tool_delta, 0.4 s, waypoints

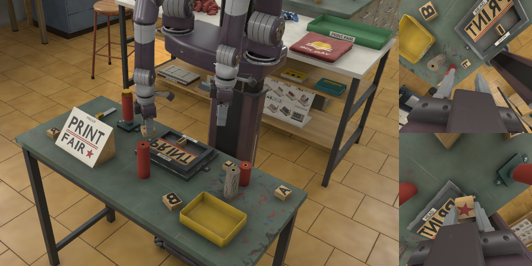R -148 839 1259, 2 99 11, -34 -9 94, 41. L 110 707 1137, -2 100 0, 2 0 100, 49. Base. Camera 937, 3 56 83, 100 -5 0

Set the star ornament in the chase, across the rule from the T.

R437457500498502408490 L394436548501499447500 B500500500
